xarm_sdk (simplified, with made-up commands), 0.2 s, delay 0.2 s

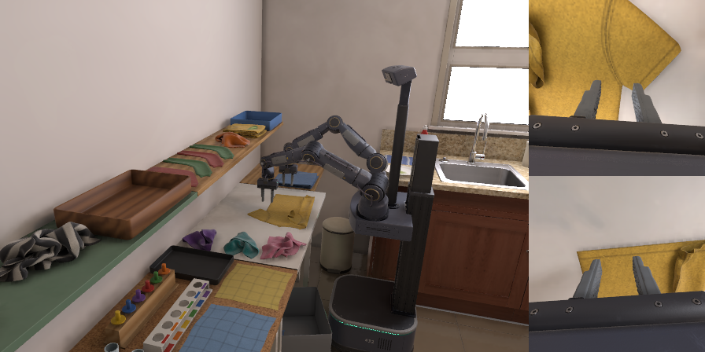R 587 -233 825, 0 0 -100, -100 -6 0, 40. L 632 66 825, 0 0 -100, 100 6 0, 40. Base. Camera 76 2005 1670, 27 -90 -33, -96 -29 1
right.set_servo_cartesian([587.0, -233.4, 825.3, 179.9, 0.0, -86.7])
right.set_gripper_position(312)
left.set_servo_cartesian([632.4, 65.8, 824.8, -179.9, -0.2, 93.2])
left.set_gripper_position(312)
base.move(0.0, 0.0, 0.0)

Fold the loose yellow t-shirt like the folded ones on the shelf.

right.set_servo_cartesian([587.0, -233.5, 825.3, 179.9, 0.0, -86.7])
left.set_servo_cartesian([632.3, 65.6, 824.8, -179.8, -0.2, 93.2])
base.move(3.4, -3.8, -0.1)
